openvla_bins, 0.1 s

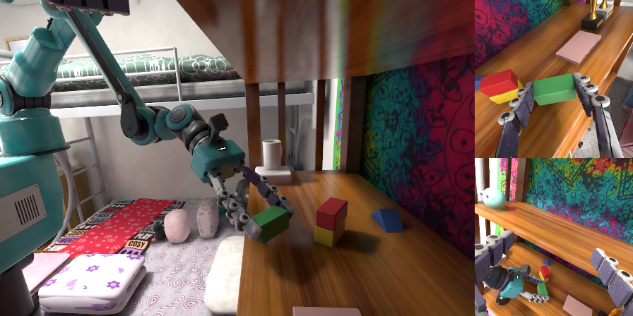R -121 -191 243, 94 -7 34, 35 17 -92, 116. L 45 89 342, 59 62 -52, -76 20 -62, 59. Camera 1376, -6 -97 -25

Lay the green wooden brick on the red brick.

128 128 128 128 128 128 255 137 122 130 128 123 127 101
